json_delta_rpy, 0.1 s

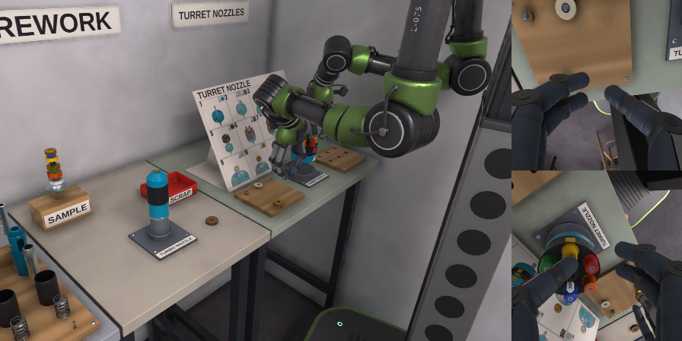R 327 -141 157, -14 11 -98, -77 61 18, 37, tips 0 -28 145, 12 26 147, -12 26 147. L 348 35 93, 0 0 -100, -48 -88 0, 15, tips 0 16 145, 12 -16 146, -12 -16 147. Base. Camera -11 961 602, 39 -80 -46, -88 -47 6

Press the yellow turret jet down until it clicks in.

{"right": {"position": {"x": -0.8, "y": -1.2, "z": -3.9}}}
